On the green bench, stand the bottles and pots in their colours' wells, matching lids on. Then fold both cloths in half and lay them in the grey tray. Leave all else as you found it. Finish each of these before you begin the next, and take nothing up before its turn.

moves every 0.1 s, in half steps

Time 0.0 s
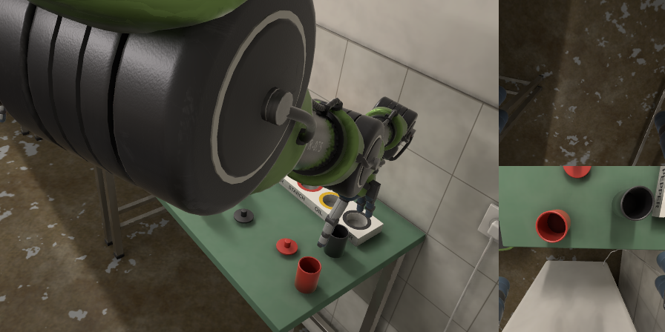C536 R566662429500600500572500570126t500425646i512574647m488574647e536577371 L374656515500600500428500430126t500575645i512426647m488426647e405597442

R499498496t500501500i500499500m500499500 L500498497t500499500i500501500m500501500
R503500500506492500500t500509500i500491500m500491500 L505498493502506499500t500491500i500509500m500509500
R508504506514482498500t500512500i500488500m500488500 L511496488502514496500t500488500i500512500m500512500
R516508512526462496500t500511500i500489500m500489500 L527498476502532490500t500489500i500511500m500511500
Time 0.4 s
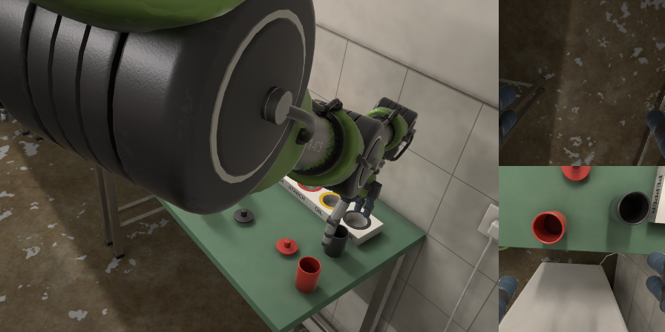C536 R567662430500600504567497574112t500435646i512564647m488564647e536577371 L375656514501600500425501434113t500566646i512436647m488436647e406598441

R521510518536440495500t500510499i500490499m500490499 L545496463504550486500t500489500i500511500m500511500
R519508515540422494500t500511500i500489500m500489500 L567498449502568485500t500489500i500511500m500511500
R512504508539412493500t500502500i500499500m500499500 L583496440501580483500t500489500i500511500m500511500
R497498497530408489500t500511501i500492501m500492501 L598498433500588484500t500493500i500504500m500504500
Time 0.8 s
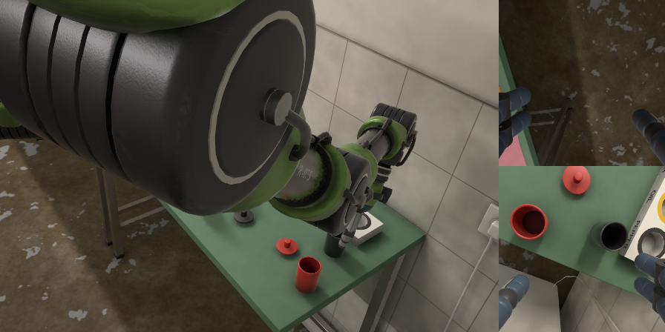C536 R570664434496596526528476593095t500443646i512556647m488556647e532586365 L387656506511599499406510469088t500553646i512448647m488448647e410606429

R484492488522406489500t500501500i500499500m500499500 L607498428499594487500t500494500i500504500m500504500
R466490479512406487500t500511500i500491500m500491500 L611498421499598490500t500498500i500503500m500503500
R454488471507408486500t500500499i500499499m500499499 L613498419501600492500t500497500i500504500m500504500
R441488466501412486500t500506500i500496500m500496500 L613498417500600494500t500494500i500504500m500504500
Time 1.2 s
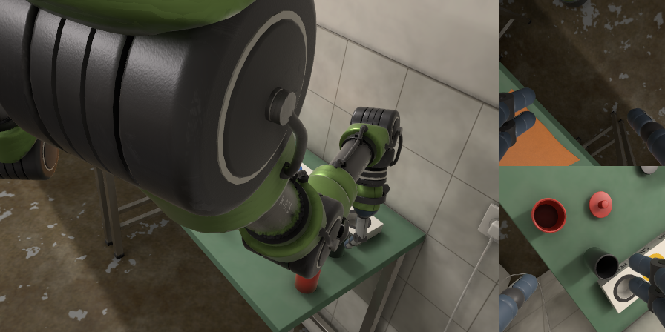C536 R565662431488595529473468591082t500451646i512550647m488550647e525597356 L407655493513599491405515526081t500549646i512451647m488451647e417614411

R433486466498416486500t500497500i500502500m500502500 L612498418502600496500t500485499i500511500m500511500
R424488465495418486500 L612496418503600497500t500496500i500503500m500503500
R416488465492418485500 L610496419504600499500t500504500i500499500m500499500
R407488464491416484500 L610496419506600500500
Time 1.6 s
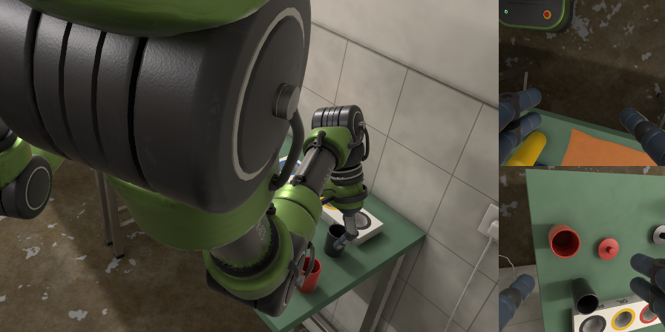C536 R553660425484597521435474571085t500449646i512551647m488551647e514605348 L424655481508599487431515571070t500543646i512456647m488456647e419617393

R402488467491414484500 L609498421508600501500
R396490466491412481500 L610498419510600499500
R389490467490410480500 L610496419513600497500
R387490469492408478500 L609496418514596495500
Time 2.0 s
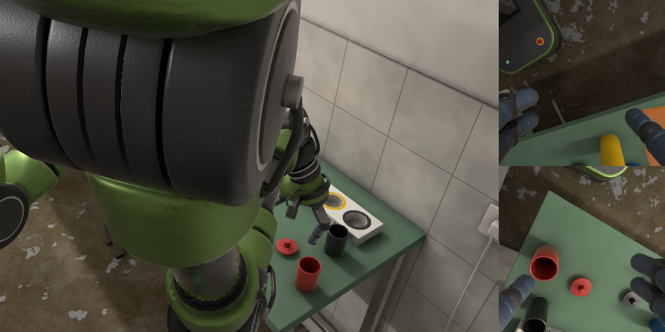C536 R533658419489599506403488523086t500448646i512551647m488551647e503611338 L445655466499600491491509599078t500548646i512453647m488453647e415617377

R390490472494410478500 L603496420514588495500
R408492477494424481500 L587498432513572494500
R430494484498442486500 L564498449509552495500
R460496490498466491500 L539500469506532495500
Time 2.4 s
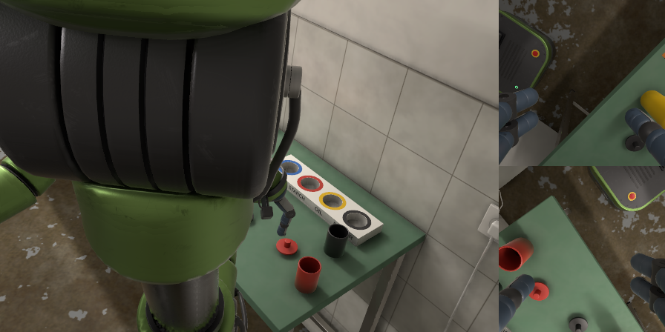C536 R518657415499600500402499480086t500448646i512551647m488551647e496615328 L459654455499600500532501595078t500548646i512453647m488453647e407615369

R480498496500484497500
hold
hold
hold
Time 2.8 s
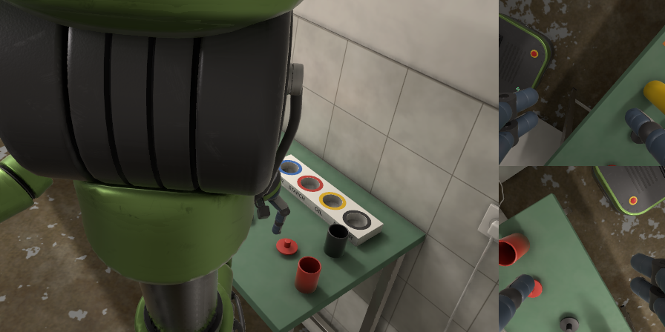C536 R517657415500600500403500476086t500448646i512551647m488551647e496615326 L460655454500600500536500593078t500548646i512453647m488453647e406615368

R499498496500500500500
hold
L499498496
hold
R500500500 L499498496
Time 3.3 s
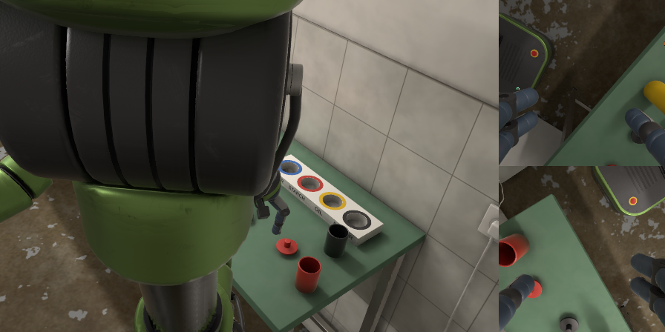C536 R517657415500600500403500476086t500448646i512551647m488551647e496615326 L460654454500600500536500593078t500548646i512453647m488453647e406615368

hold
hold
hold
L500498497
B503505499
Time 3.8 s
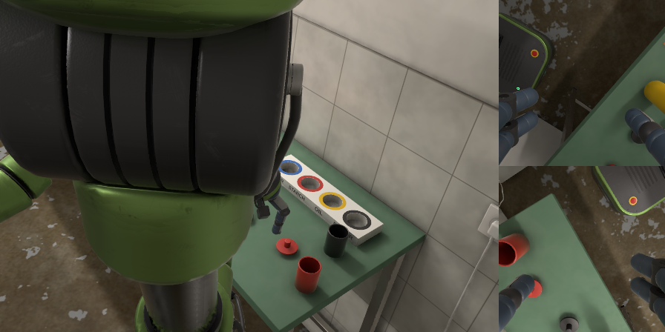C536 R517657415500600500403500476086t500448646i512551647m488551647e496615326 L460654454500600500536500593078t500548646i512453647m488453647e406615367

B507512498
B512521497
B516529496
B520537494
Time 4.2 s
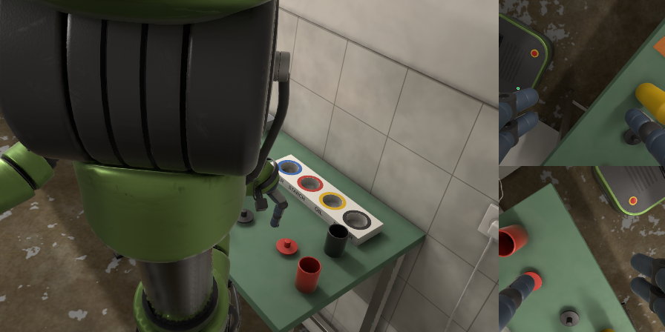C536 R516657422500600500403500477086t500448646i512551647m488551647e493615334 L459654461500600501536500593078t500548646i512453647m488453647e404615376

B524543493
B528549492
B531554491
B533558490
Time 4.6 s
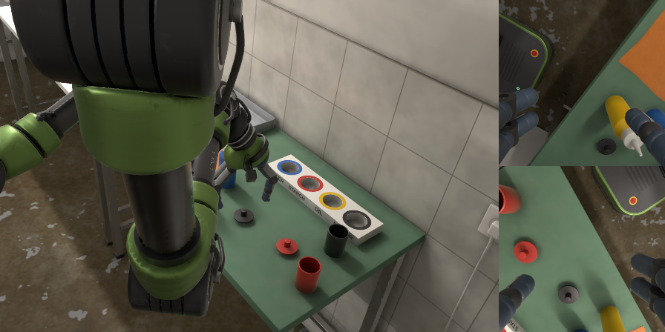C536 R512657443500600500402500479086t500448646i512551647m488551647e488615355 L456654483500600500539500592078t500548646i512453647m488453647e399615399

B535561490
B536563490
B536564490
B536563489
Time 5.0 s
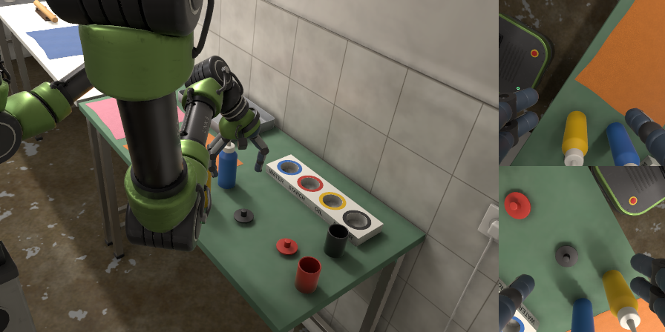C536 R508657470500600500402500482086t500448646i512551647m488551647e481615382 L454654512500600500541500591078t500548646i512453647m488453647e394615429

B535562490
B534559490
R500498494 L500496494500500500500 B531555491
B529550492
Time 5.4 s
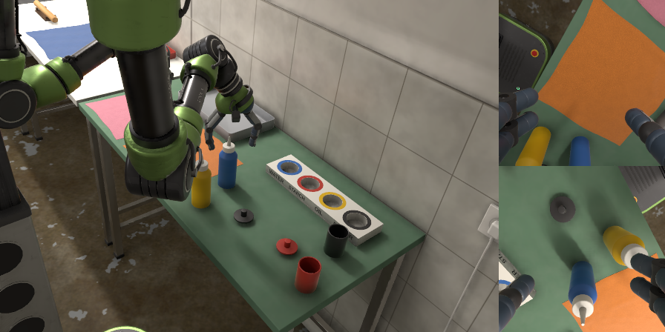C536 R505657496500600499401500485086t500448646i512551647m488551647e476615408 L452654539500600500544500590078t500548646i512453647m488453647e390615458

B525545493
B522539494
B517531495
B513523496
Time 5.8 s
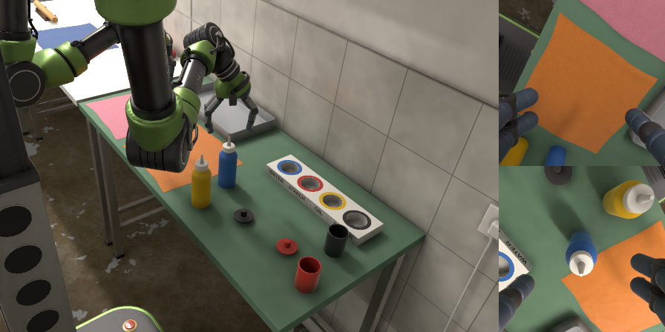C536 R503657513500600499401500486086t500448646i512551647m488551647e472615426 L451654557500600500545500589078t500548646i512453647m488453647e387615477

L500498494 B508515497
B504507499
hold
hold
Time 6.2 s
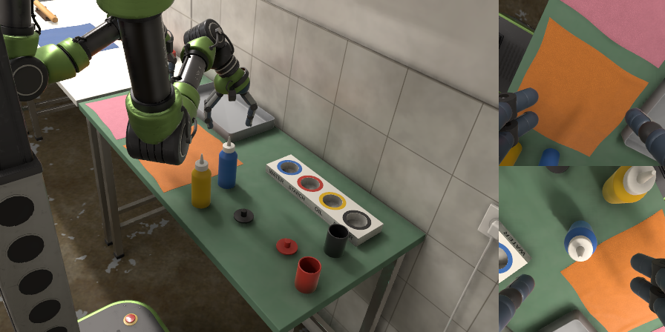C536 R503657517500600499401500487086t500448646i512551647m488551647e472615430 L451654562500600500546500589078t500548646i512453647m488453647e387615481

hold
hold
hold
hold
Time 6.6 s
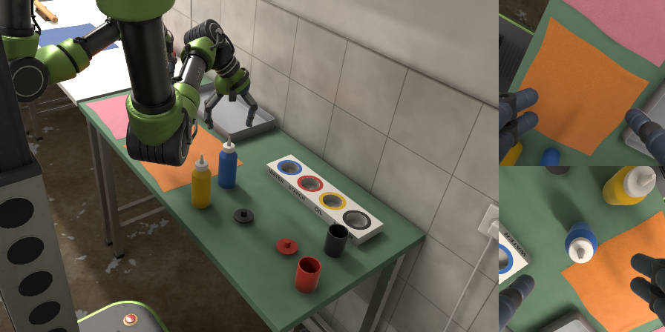C536 R503657516500600500401500487086t500448646i512551647m488551647e472615430 L451654561500600500546500589078t500548646i512453647m488453647e387615481

hold
hold
hold
R502528493t500503500i500496500m500496500
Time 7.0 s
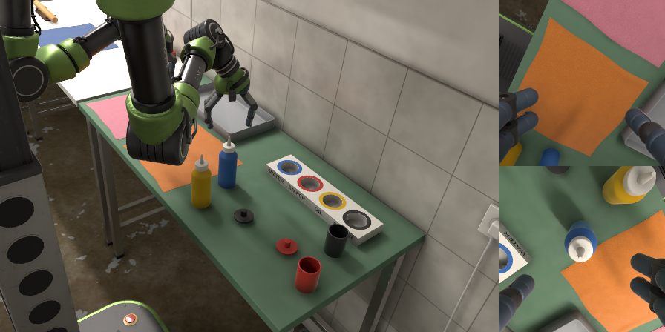C536 R503657517500600499401500487086t500448646i512551647m488551647e472615430 L451654561500600500546500589078t500548646i512453647m488453647e387615481

R503562492
R504596489t500504500
R502606490t500503500i500496500m500496500
R501604492t500504500i500496500m500496500
